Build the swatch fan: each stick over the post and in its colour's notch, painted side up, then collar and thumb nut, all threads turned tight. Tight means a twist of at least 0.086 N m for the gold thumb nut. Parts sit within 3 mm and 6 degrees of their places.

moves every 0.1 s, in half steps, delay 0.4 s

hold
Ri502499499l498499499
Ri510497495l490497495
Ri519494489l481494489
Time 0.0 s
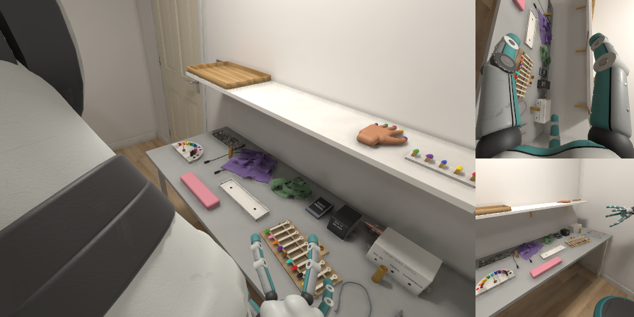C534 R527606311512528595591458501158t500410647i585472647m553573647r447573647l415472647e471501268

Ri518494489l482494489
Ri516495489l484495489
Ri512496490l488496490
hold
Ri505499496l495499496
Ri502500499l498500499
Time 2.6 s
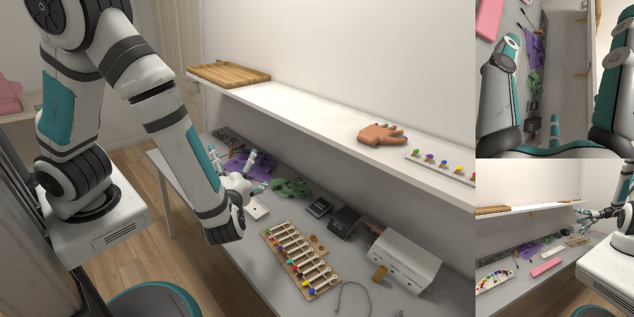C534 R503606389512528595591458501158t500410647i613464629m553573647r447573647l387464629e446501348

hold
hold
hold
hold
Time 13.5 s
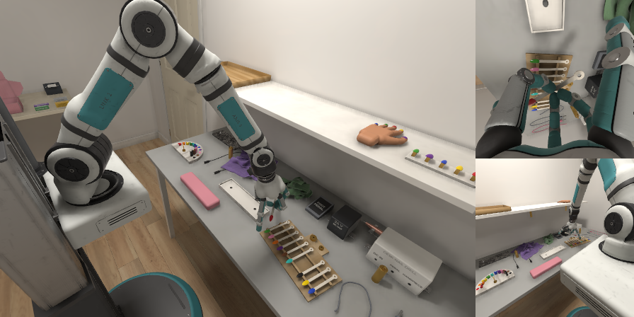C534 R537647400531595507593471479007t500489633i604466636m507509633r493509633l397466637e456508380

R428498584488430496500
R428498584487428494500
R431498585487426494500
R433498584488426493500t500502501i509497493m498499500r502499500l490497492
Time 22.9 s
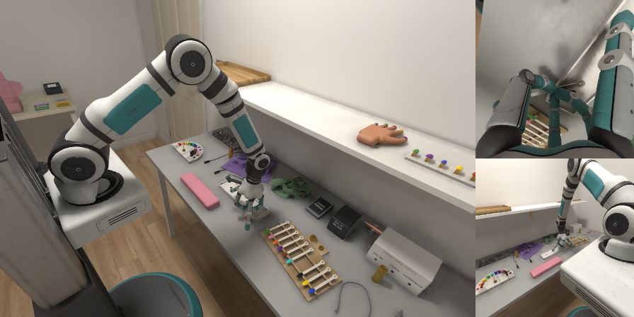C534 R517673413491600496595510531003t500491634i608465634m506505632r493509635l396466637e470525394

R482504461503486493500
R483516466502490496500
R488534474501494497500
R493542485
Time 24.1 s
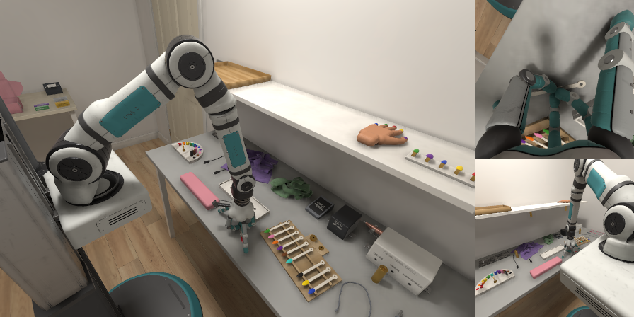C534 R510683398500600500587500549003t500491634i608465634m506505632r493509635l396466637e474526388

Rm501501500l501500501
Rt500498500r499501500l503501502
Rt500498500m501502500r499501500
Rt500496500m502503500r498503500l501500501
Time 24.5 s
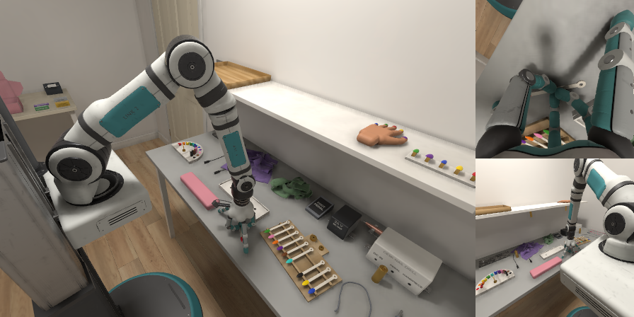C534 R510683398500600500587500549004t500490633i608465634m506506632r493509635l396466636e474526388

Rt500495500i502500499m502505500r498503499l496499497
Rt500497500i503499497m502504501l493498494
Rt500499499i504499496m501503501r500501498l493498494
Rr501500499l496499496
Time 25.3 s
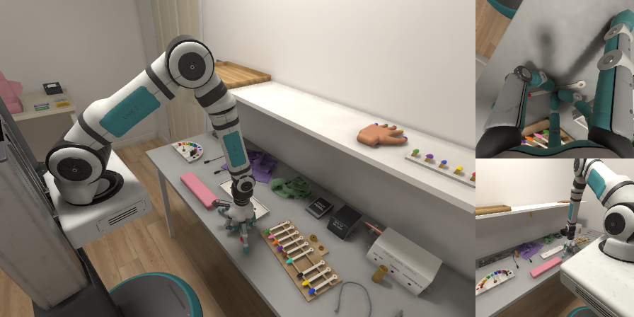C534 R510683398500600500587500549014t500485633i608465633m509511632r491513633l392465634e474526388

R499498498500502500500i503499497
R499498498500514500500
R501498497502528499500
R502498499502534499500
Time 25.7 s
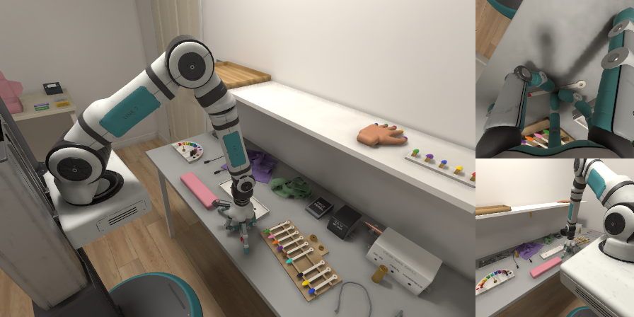C534 R510683398500600500587500549013t500485633i610464632m509512632r491512633l389464631e474526388

R501500497500534500500
R501500497500532500500
R502500499500528500500
R500500500500516500500
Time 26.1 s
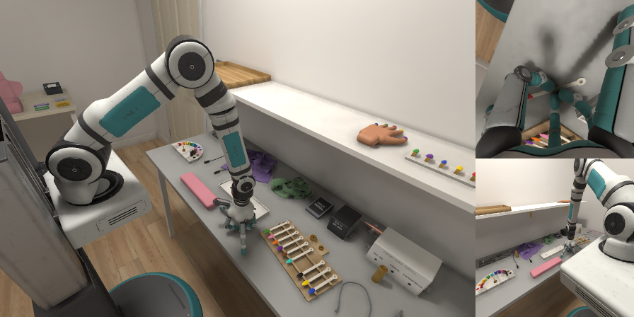C534 R510683398500600500593500536014t500485633i612464629m509512632r491512633l387464629e474526387

hold
R499500498
hold
hold
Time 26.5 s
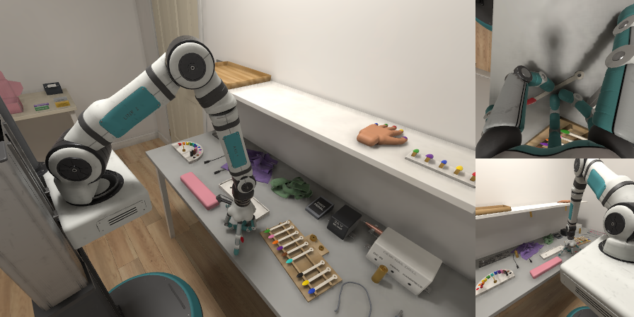C534 R511684398500600500599500515014t500485633i612464629m509512632r491512633l387464629e474526387

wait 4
Rt500503500m498497500r502497500
Rt500505500m497496500r503496500
Rt500505500r503496500
Rt500505500m497496500r503495499
Rt500501500m499500500r501499499
Rt500502498i498501502m499498498r502498498l502500502
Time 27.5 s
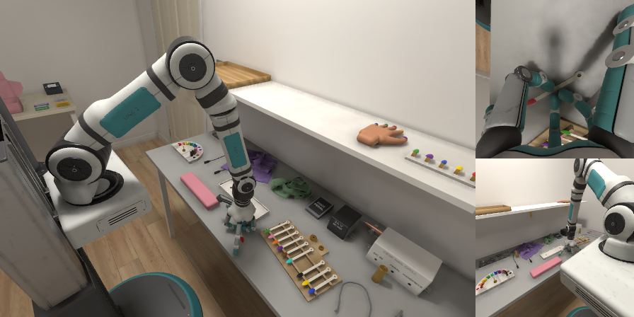C534 R511684398500600500599500515009t500488633i612464629m507510633r492510633l387464629e474527387

R497496499i495501504l504501504
R499488498i494502505l505501504
R499482498i494502505l505502505
R499480498
R497480499i497501503l504501503
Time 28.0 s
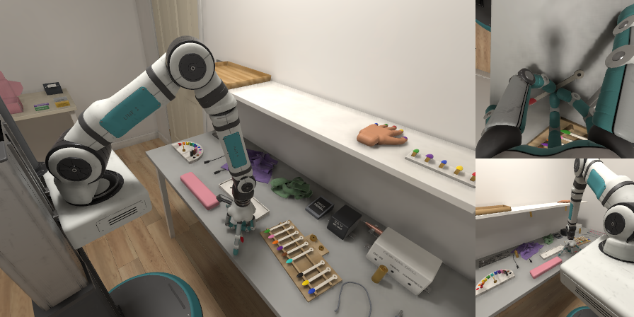C534 R511684398500600500599500515006t500489633i612464630m507509633r493509634l388464630e474526387

R500480500l501500501
R500484500
Ri501500499l501500500
R499496498i502499498l499500499
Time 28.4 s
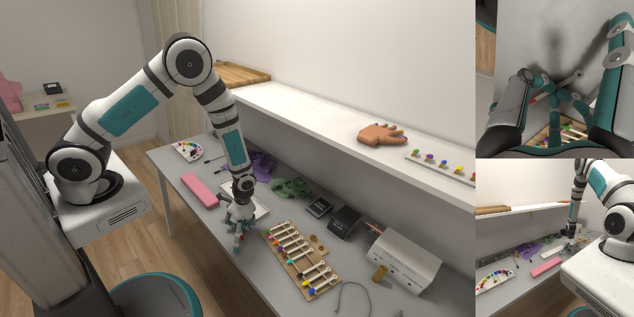C534 R511680398500600500599500515006t500489633i606466635m507509633r493509634l393465634e472523387

hold
Ri499500500l501501501
R499488498i498501502l503501502
R497470499l503501502
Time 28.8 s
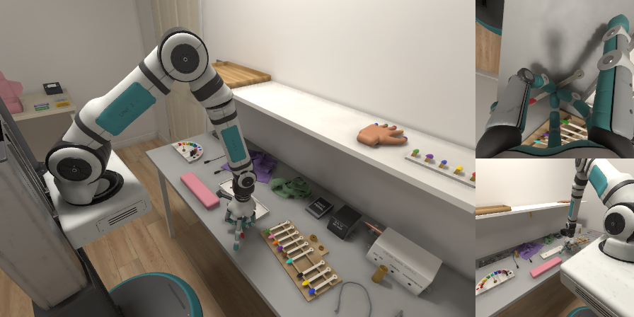C534 R511678398500600500599500515006t500489633i605466636m507509633r493509634l395466636e471522386

R492454510502494499500i498501501
R480446527501484497500i501500499
R468440547502474492500
R457438566505462485500i500500499
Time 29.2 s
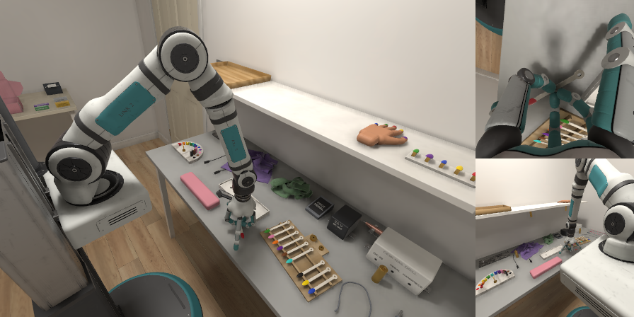C534 R511676398500600500599500515006t500489633i605466636m507509633r493509634l396466636e469520386

R449438576508454478500i499500501
R445440581508448476500
R445446581507444477500
R445454585505440478500
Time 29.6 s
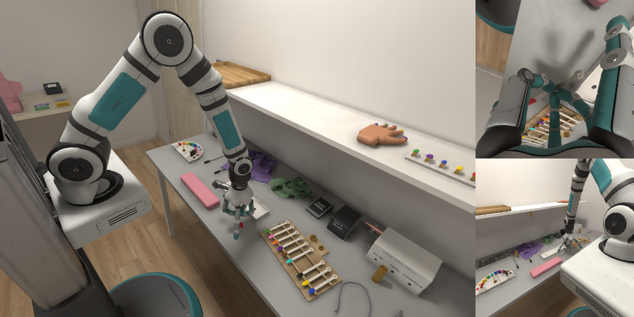C534 R506664405505600502596495529006t500489633i605466636m507509633r493509634l397467637e457510388

R443464589504436483500i500500499
R441472590500432488500i501500499
R442482592495430492500i500500499
R442490594492428491500i499500500
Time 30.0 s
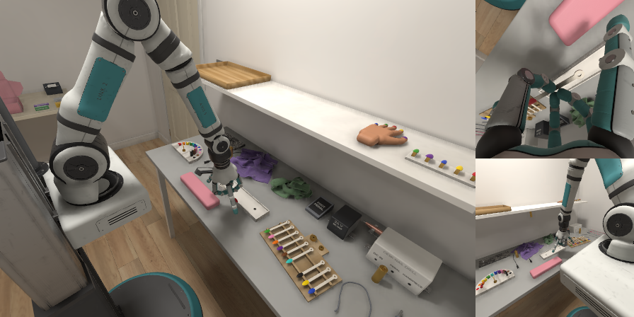C534 R495652423520597511574478563006t500489633i604466637m507509633r493509634l396467637e440501391

R442496594494426490500i499500501
R441498593494426490500
R442498592492426488500
R442498592494424487500
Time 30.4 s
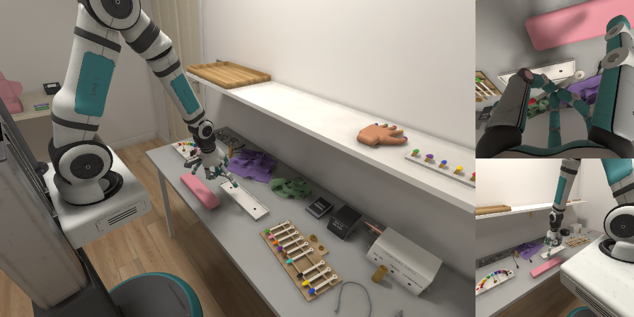C534 R483647444521596520531475592006t500489633i604466636m507509633r493509634l396467637e432500395

R441500590494426487500
R443498589494426487500
R443498589496426486500
R442498592496426483500
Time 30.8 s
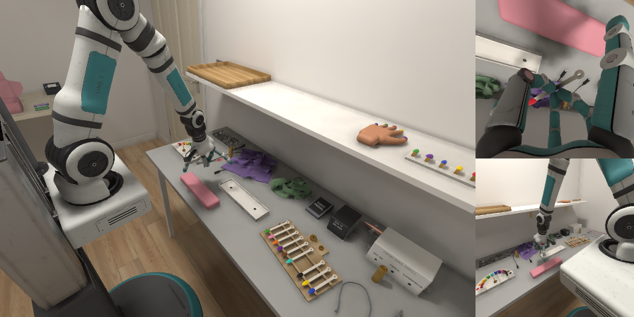C534 R470647464517596524475480595006t500489633i604466637m507509633r493509634l396467637e429502404

R442498592496428483500
R442500592497428485500
R442506592496430486500
R442512592491432487500
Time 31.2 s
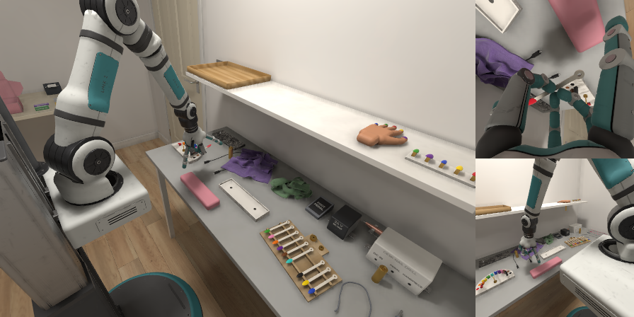C534 R458647484513595528427490568006t500489633i603466637m507509633r493509634l396467637e425506413

R442518592484436489500
R443524593477440493500
R447528588473446498500
R452530581474452500500
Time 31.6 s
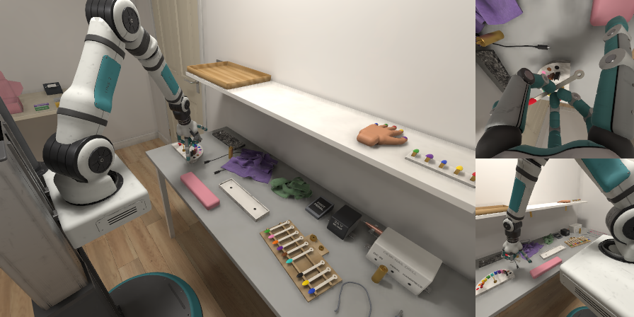C534 R445648505508595529402502521006t500489633i603466637m507509633r493509634l396467637e421513424

R455532574477458501500
R457534570481462500500
R462536563487468501500
R473532543494480502500
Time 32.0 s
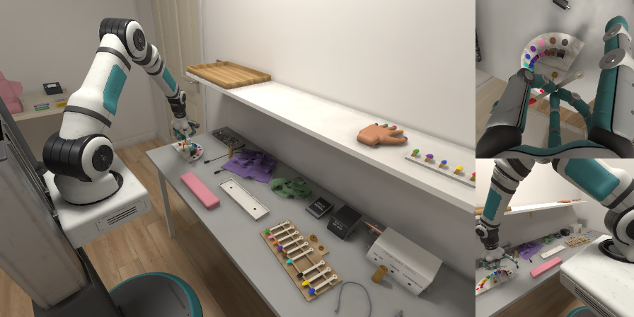C534 R433654525502599513403505477006t500489633i603466637m507509633r493509634l396467637e418530440

R487524520498490501500
R496510505
hold
hold
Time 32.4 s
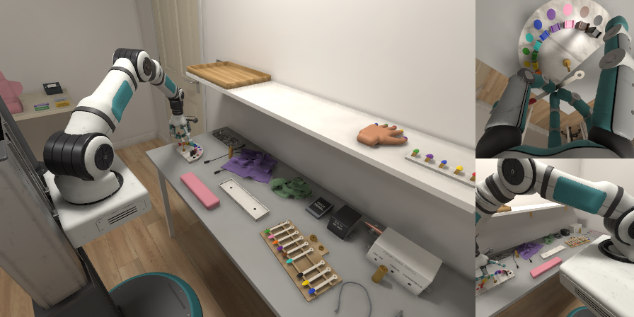C534 R425662538500600500412500453006t500489633i603466637m507509633r493509634l396467637e415546450

hold
R499498498
hold
hold
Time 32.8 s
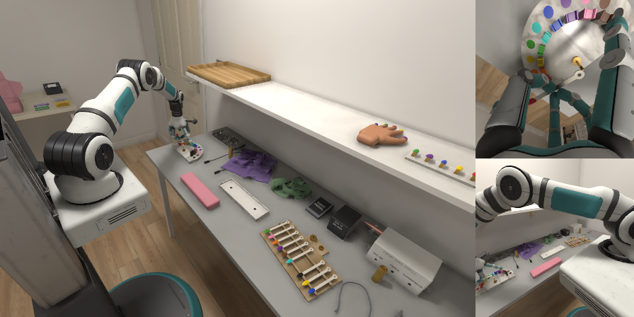C534 R423665541500600499414500449006t500489633i603466637m507509633r493509634l396467637e414552452

hold
hold
hold
hold
R502496496
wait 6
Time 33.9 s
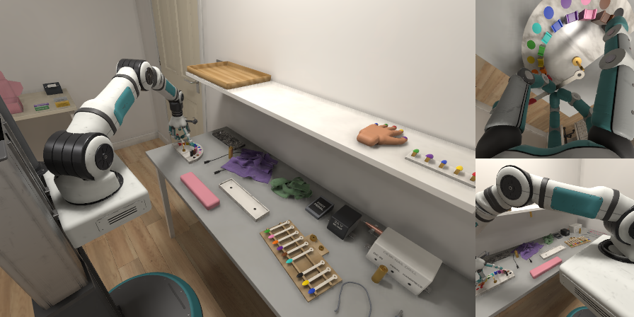C534 R423665541500600499414500449006t500489633i603466637m507509633r493509634l396467637e415552452

R502500489503500501500
R504500481503502501500
hold
R501498494
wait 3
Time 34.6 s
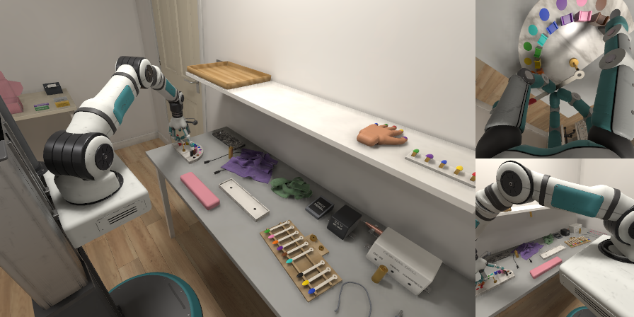C534 R424666539499600501413500450006t500489633i603466637m507509633r493509634l396467637e415550451

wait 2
R501500497
R501502497
R499504498
R499502498
hold
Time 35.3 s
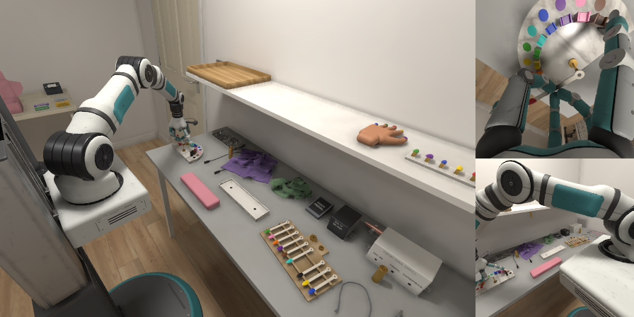C534 R424666539500600500413500450006t500489633i603466637m507509633r493509634l396467637e415550451

R501500497
hold
R501500497
hold
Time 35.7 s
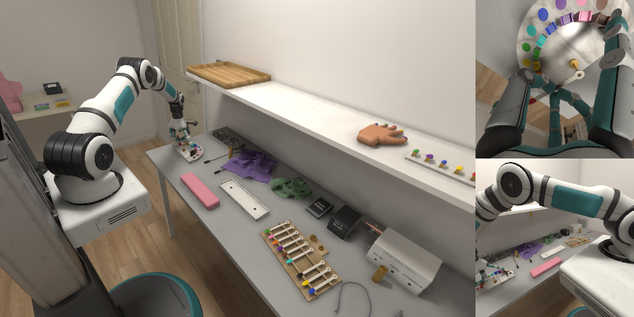C534 R424667539500600500413500450006t500489633i603466637m507509633r493509634l396467637e415551452

hold
hold
hold
hold
hold
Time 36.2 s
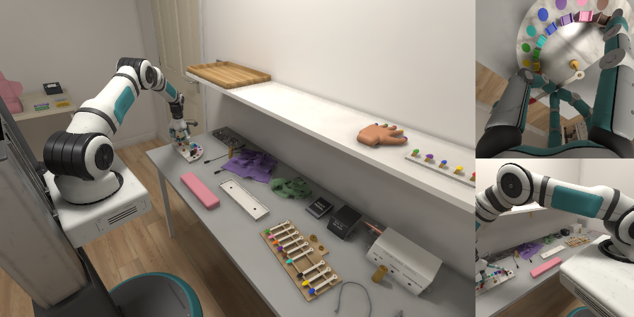C534 R424668539500600500413500450006t500489633i603466637m507509633r493509634l396467637e415551452

R498498497
hold
hold
R501498497
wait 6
R500500496501500497500
R498504497498500494500
R499504498497500492500
R499504498497498492500
R500504496497498492500
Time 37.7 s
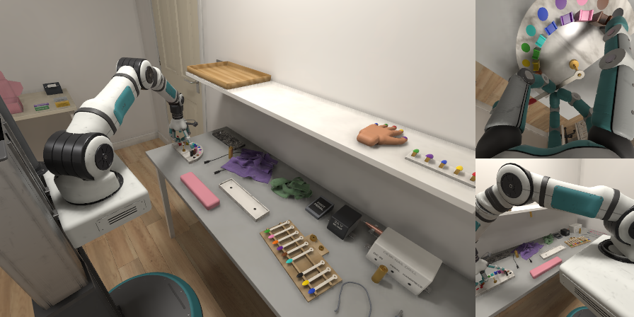C534 R424668539500600500413500450006t500489633i603466637m507509633r493509634l396467637e415551452

R500504496497500492500
R499504498497500492500
R499504498497500492500
R498504497497500492500
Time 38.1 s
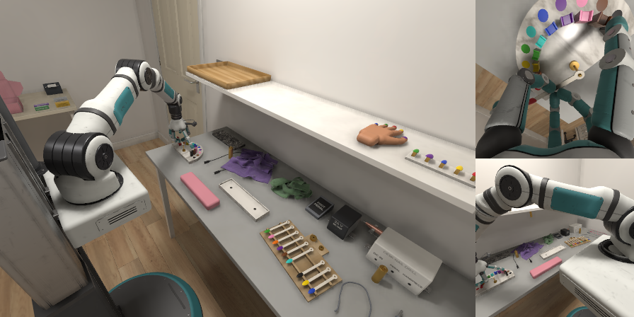C534 R424669539505600499414504449006t500489633i603466637m507509633r493509634l396467637e413553453

R498504497497498492500
R501504497497498492500
R501504497497500492500
R501504497499500491500
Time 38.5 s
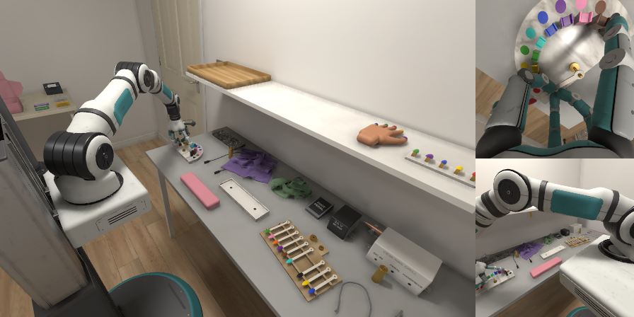C534 R424671539511599496414508449006t500489633i603466637m507509633r493509634l396467637e411556453

R498504497499500491500
R498504497497500492500
R501504497497498492500
R501508497498498494500
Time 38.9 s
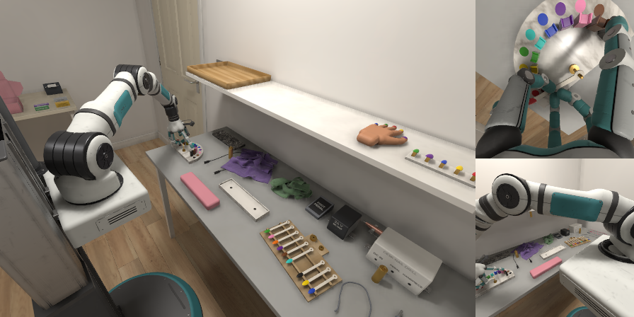C534 R424672539517598494415512449006t500489633i603466637m507509633r493509634l396467637e409558454

R501512497498500497500
R500508496
hold
hold
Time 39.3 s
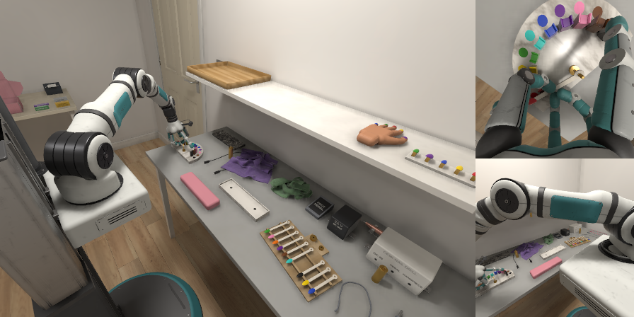C534 R424674539523597493416516448006t500489633i603466637m507509633r493509634l396467637e408561455

R499498498t500501499m499499499r501499499
Rt500501500m500500501r501500500
Rt500499500m500501500r500501500
Rm501501500r499501500
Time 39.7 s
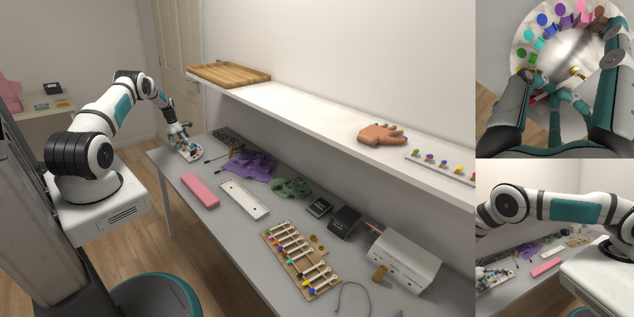C534 R424675538524597492416516448006t500489633i603466637m507509633r493509634l396467637e408562455

Rt500498500r499501500
Rt500496499i504499497m502503499r498503499l496499497
Ri507498495l493498495
Ri507498494l493497494
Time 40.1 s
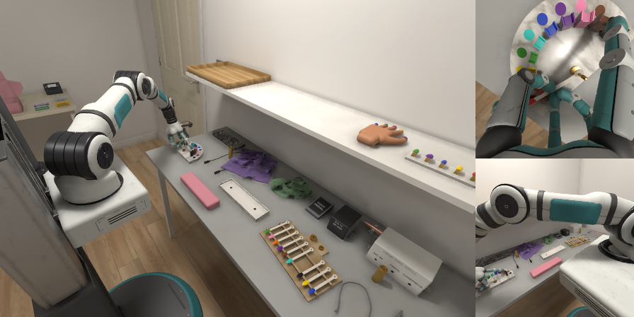C534 R424676539524597492416516448007t500489633i603466637m507509634r493509634l396467637e408563455

Ri505498495m500501500l495498495
Ri504499496
Ri504499496l498499498
Ri504499496l498499498
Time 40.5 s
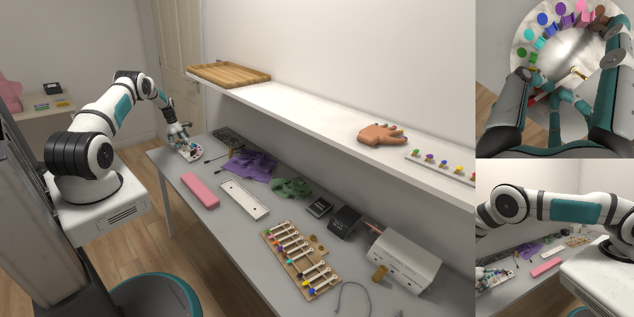C534 R424676539524597492416516448014t500485632i608465633m509512632r491512633l391465633e408563455

hold
Rl496499496
Ri506498494l496499496
R503488493502502499500l497499498
R507470488503506501500
R518454476509514503500i504499496l496499496
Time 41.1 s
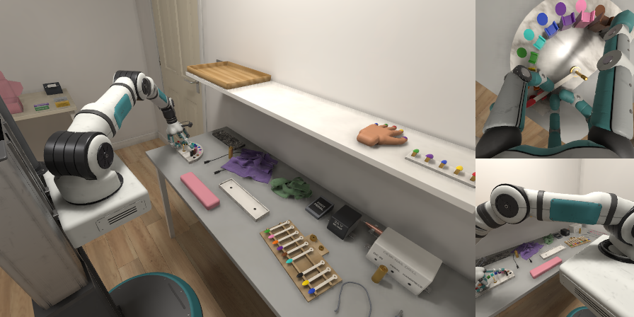C534 R424676539524597492416516448015t500485632i608465634m509512632r491512633l392465634e408563455

R533448460518524505500i504499496l496499496
R544444446524530508500l497499497
R548442438532536513500
R552442433539540516500
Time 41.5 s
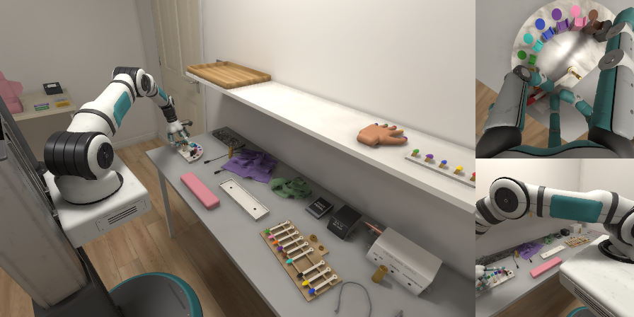C534 R426671537522597494414517453015t500485632i610464632m509512632r491512633l390464632e409555453

R558446427540548517500
R561450421537554521500
R566456417530560521500
R567464416522564519500
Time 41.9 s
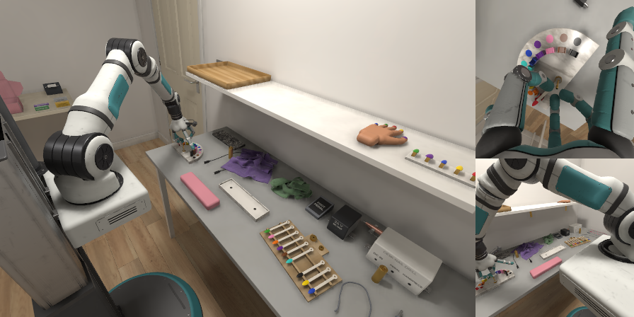C534 R436659525515598512403517481015t500485632i611464631m509512632r491512633l387463629e416530441

R567474416514566517500
R569482415508568516500
R569490418505572518500
R567494419505572518500
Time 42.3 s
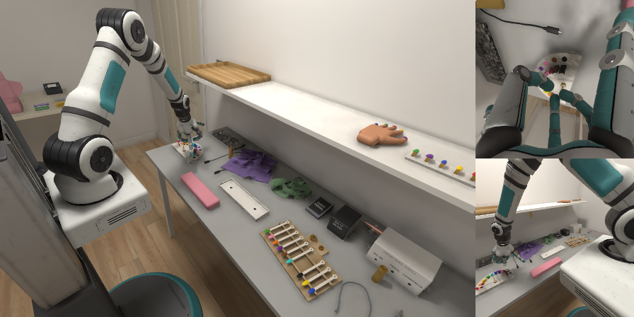C534 R450649509510595530404502527015t500485632i611464631m509512632r491512633l387463629e423514424

R565496420505572516500
R565498420507572515500
R565498423507572515500
R563498424507572515500
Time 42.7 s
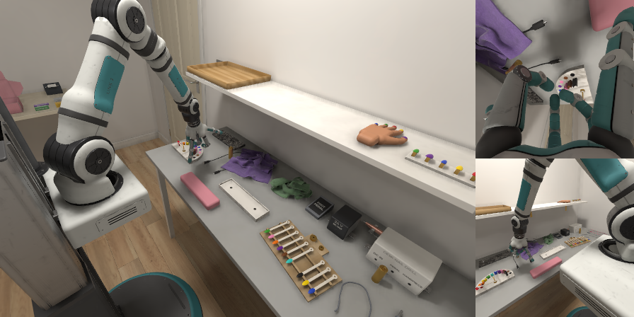C534 R465647491513595529432487572015t500485632i611464631m509512632r491512633l387463629e429508415

R561498425507572515500
R562498427509572513500
R561500425510572512500
R561498425510572512500
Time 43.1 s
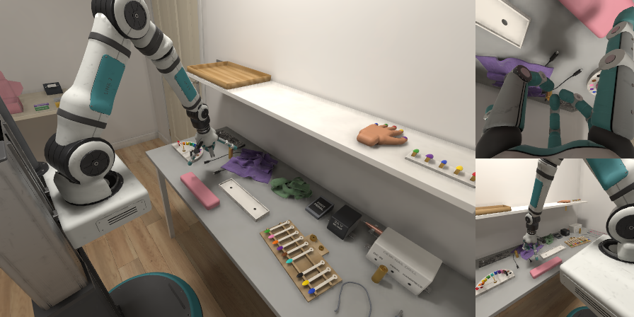C534 R478647475517595526481477595015t500485632i611464631m509512632r491512633l387463629e433505408

R561498425510572512500
R561498425511572510500
R563498424511572510500
R563498424513574509500
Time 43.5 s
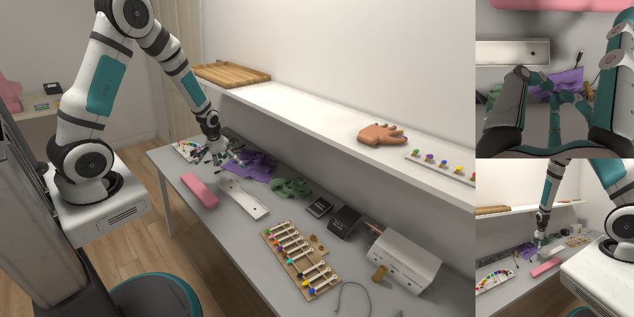C534 R492647459521595523535471589015t500485632i611464631m509512632r491512633l387463629e438504402

R565498423513574509500
R565498423513572509500
R565500420514572507500
R566502417513572506500
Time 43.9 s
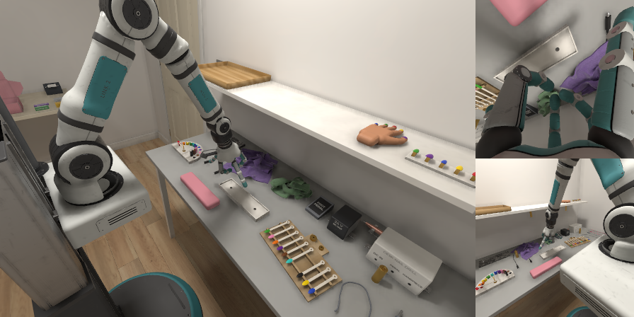C534 R506647443525595519578469554015t500485632i611464631m509512632r491512633l387463629e443504396

R569506418513572506500
R570512417513572506500
R570520417511570510500
R569528418508566516500
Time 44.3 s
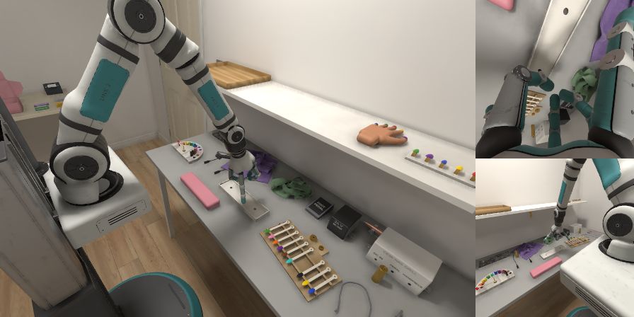C534 R520647426528595514596472502015t500485632i611464631m509512632r491512633l387463629e449505390

R568536421502562522500
R566544422500558526500
R564550426498554527500
R561554428498550527500
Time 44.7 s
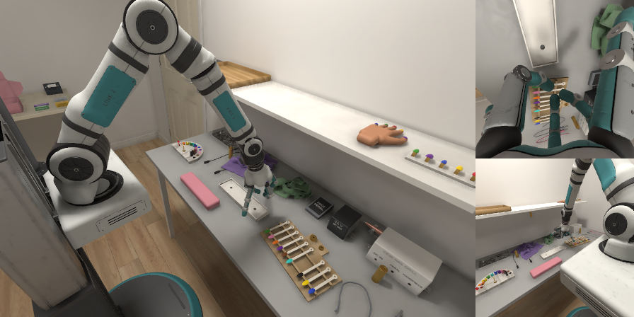C534 R535652408525596508586482452015t500485632i611464631m509512632r491512633l387463629e459511385

R553552438499542520500
R543550449499534513500
R524540468499520506500
R509532487500508500500
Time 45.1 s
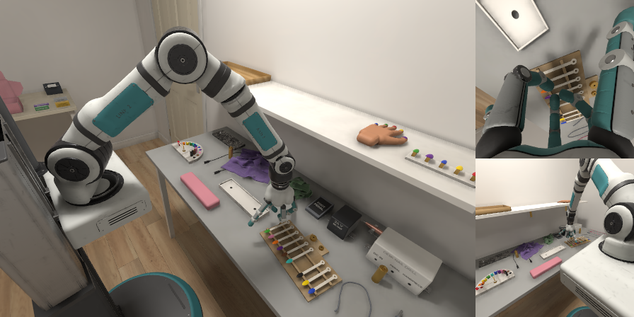C534 R549663392506600501561497421015t500485632i611464631m509512632r491512633l387463629e476526380

R502516499
R497506499500500500500
R497498499500500500500
hold
